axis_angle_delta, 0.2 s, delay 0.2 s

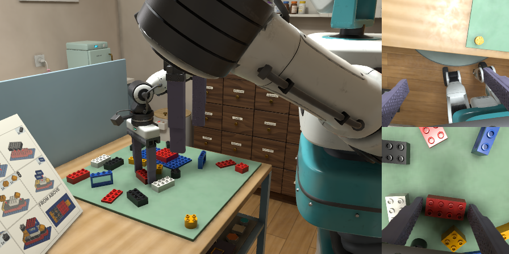R 572 -171 868, 0 0 -100, 76 -65 0, 77. L 339 155 1145, 0 0 -100, 0 -100 0, 128. Base. Camera 184 715 1354, 25 -91 -33, -96 -26 0

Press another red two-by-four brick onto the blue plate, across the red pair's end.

right position: 0.0 0.0 -0.1; rotation: -0.53 -0.83 0.14 0.3; gripper: 3.7
left position: 0.0 0.0 0.0
base: 0.0 0.0 0.0
